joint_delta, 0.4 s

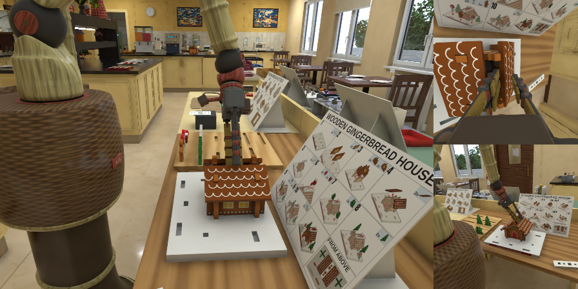R joints -11 33 20 108 -66 39 60, 559 -60 158, 12 -57 -82, 17 -80 58, 28. Torso joints 348. Base. Camera 594 -718 445, -12 93 -35, 99 13 1

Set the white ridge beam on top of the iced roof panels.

R531439469533586508423528 B500500500
